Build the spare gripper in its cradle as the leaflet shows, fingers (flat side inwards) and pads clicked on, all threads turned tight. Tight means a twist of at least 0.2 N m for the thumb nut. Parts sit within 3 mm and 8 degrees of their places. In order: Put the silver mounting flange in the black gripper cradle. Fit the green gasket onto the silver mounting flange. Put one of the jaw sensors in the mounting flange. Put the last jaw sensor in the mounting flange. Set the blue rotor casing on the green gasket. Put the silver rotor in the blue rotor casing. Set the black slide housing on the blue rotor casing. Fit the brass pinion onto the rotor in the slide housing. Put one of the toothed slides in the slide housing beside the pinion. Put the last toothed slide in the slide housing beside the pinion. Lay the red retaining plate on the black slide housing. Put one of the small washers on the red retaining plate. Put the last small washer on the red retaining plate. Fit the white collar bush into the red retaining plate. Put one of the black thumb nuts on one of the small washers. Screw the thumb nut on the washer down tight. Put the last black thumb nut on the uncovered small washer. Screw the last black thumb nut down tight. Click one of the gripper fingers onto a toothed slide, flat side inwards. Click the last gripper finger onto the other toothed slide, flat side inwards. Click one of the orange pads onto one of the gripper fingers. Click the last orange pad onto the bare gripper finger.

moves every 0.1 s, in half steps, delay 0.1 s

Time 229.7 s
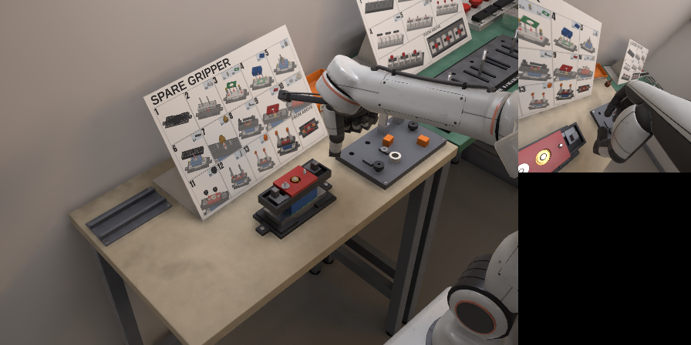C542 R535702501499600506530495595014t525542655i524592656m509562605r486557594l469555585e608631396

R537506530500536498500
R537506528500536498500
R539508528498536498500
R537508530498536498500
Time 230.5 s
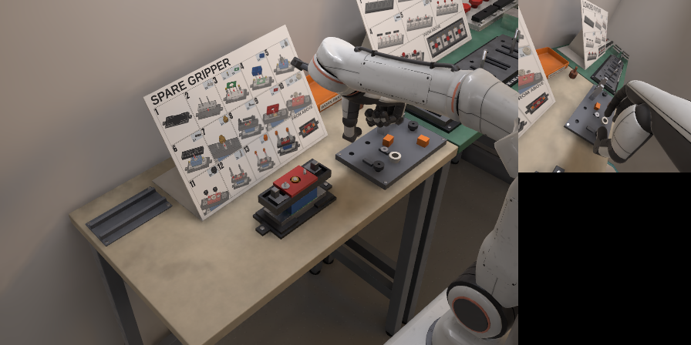C542 R551704513502600504575496566014t525542655i524592656m509562605r486557594l469555585e596629406

R537506528500536498500
R537506528500536498500
R537506528500536498500
R535506527500534498500
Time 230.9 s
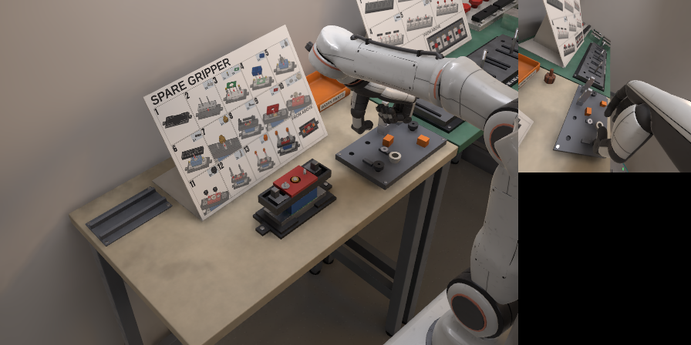C542 R559706519503600503590496543014t525542655i524592656m509562605r486557594l469555585e590629414

R532516525500530500500
R527532520500524500500
R518542512500516498500
R509542504500510498500
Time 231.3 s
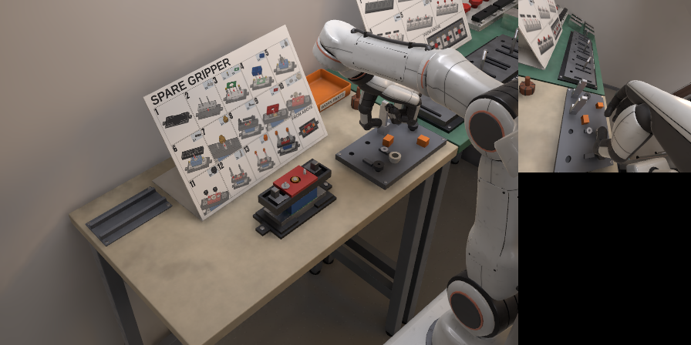C542 R566711524503600502597496523014t525542655i524592656m509562605r486557594l469555585e585630422

R504536501
R502524500
R500514500
hold
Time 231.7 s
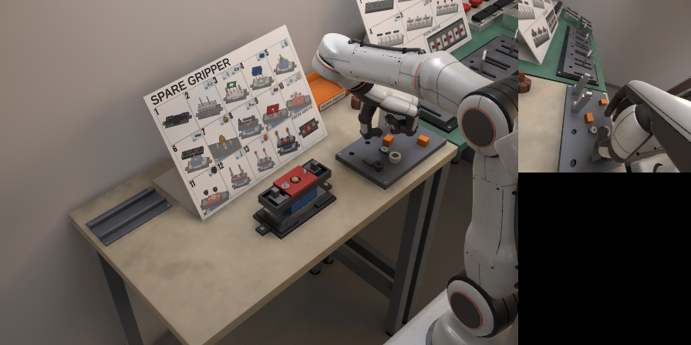C542 R566718525504600502598495520014t525542655i524592656m509562605r486557594l469555585e583631426

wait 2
R502498498
hold
R503498496
hold
